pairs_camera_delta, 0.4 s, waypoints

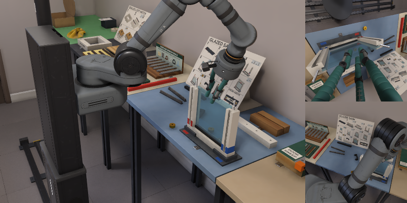R 231 -20 1250, -21 65 73, -82 -52 23, 26. Base. Camera 769, 1 -89 -45

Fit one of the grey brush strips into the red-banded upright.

position x=+1 y=-68 z=-35 rotation rx=-0.1 ry=+0.0 rz=+0.0 | base forward=+0 left=+0 turn_left=+0.0
